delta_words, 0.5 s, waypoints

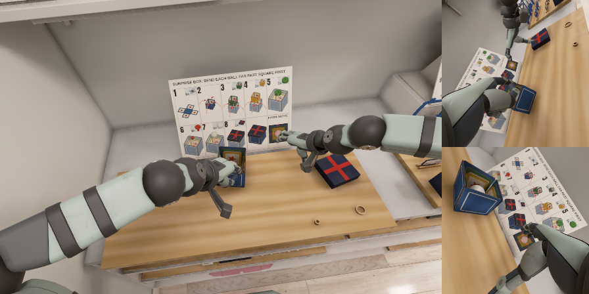R 194 588 409, 0 100 1, -50 -1 87, 81, tips 13 -28 92, 18 106 93, 4 107 94, -10 107 92. L -15 524 276, 0 100 0, -55 0 -83, 0, tips 28 -66 79, 24 -92 102, 4 -33 53, -8 -32 49. Base. Camera 715, -4 79 61, 100 5 0

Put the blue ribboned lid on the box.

R right 133 down 30 near 3 cw 7t500501501i500500500m500499501r500500500 L left 1 tipaway 0t501499500i500501500m500500500r500500501 B500500500
